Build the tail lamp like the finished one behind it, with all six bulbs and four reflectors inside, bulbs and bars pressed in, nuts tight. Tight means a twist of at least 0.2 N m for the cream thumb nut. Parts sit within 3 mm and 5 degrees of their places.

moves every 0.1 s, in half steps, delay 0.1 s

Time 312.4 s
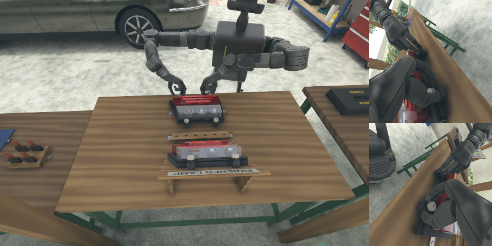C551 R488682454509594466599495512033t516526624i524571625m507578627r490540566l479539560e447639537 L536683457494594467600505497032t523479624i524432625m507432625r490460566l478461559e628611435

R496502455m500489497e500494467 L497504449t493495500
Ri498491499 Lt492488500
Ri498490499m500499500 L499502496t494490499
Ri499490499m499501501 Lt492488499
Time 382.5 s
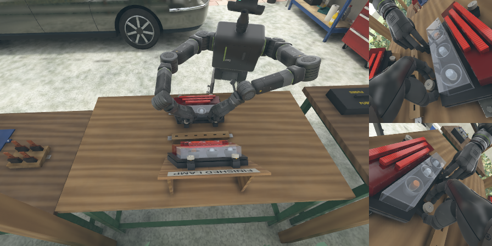C551 R502684403505600501597495523030t515525624i524570625m506570625r490540566l479540559e479637470 L543684407495600499599505511032t515476624i522429626m506430625r490460566l479461559e644626430

R504494507 L529496508501508499500i501504499m500502500
L525498486i502505499m500506499
L518500457i500501500m500510498
L513502443m499514497e486518497
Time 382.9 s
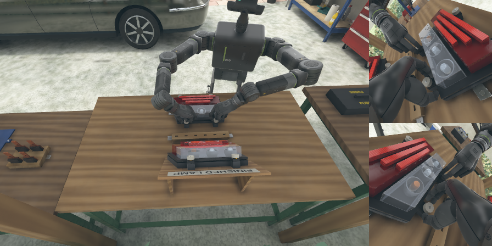C551 R501683404505600501597495523030t515525624i524570625m506570625r490540566l479540559e479637470 L546684408495600500600505504036t515476624i524431625m507420627r490460566l479461559e646628430

L485502451m499516497e461510495
L452502474i497509499m499513497e435504497
L444500510i498510499m500501500e442498499
L463494536i500503500m500496501e474488502
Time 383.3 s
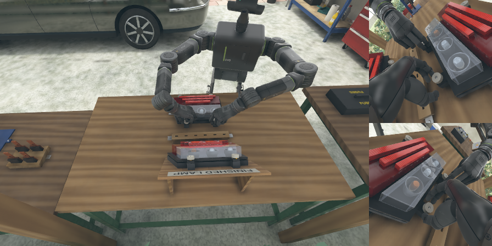C551 R502684403505600501597495523030t515525624i524570625m506570625r490540566l479540559e479637470 L540684400495600501600505504028t515476624i523430625m506436624r490460566l479461559e637629430

L489496550i501500500m500494501e501482501
L496498558t505496500i500498500
L525498548t510492500
L555496528t510488500i501499500
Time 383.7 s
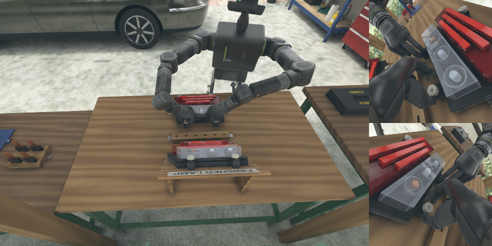C551 R502684403505600501597495523030t515525624i524570625m506570625r490540566l479540559e479637470 L539684407495600499600505505037t511483625i522431625m506431625r490460566l479461559e640626430

L559496508t506491499i502503499
L541496479t502499500i502503499
L520500457t501503501i501501500e497518497
L513502443m499511498e486516497
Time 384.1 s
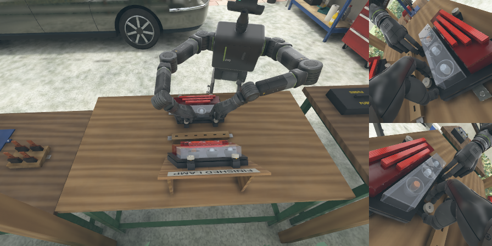C551 R501683404505600501597495523030t515525624i524570625m506570625r490540566l479540559e479637470 L546683408495600500600505504033t517473624i523431625m507420627r490460566l479461559e646628430

L484502453t498502500i499502500m499514497e462512497
L452502474i497509499m500511497e436510496
L444498510i497510499m500501500e445500499
L466496537i499503500m500497501e476490500
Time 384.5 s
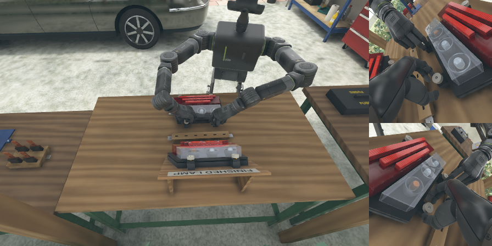C551 R502684403505600501597495523030t515525624i524570625m506570625r490540566l479540559e479638470 L540684400495600501600505504028t515475624i524430625m506435624r490460566l479461559e637629429

L489494550i500499500e503482503
L494498559t505496500e508482503
L495496551t511493500
Lt512487500
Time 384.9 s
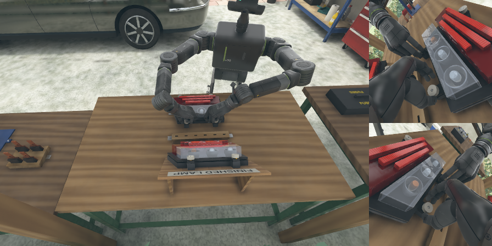C551 R502684403505600501597495523030t515525624i524570625m506570625r490540566l479540559e479637470 L538684409495600500600505504038t511484625i523431625m506431625r490460566l479461559e638625430

Lt508489499
Lt509489499i501500500
Lt510488498
L511498509t510487498
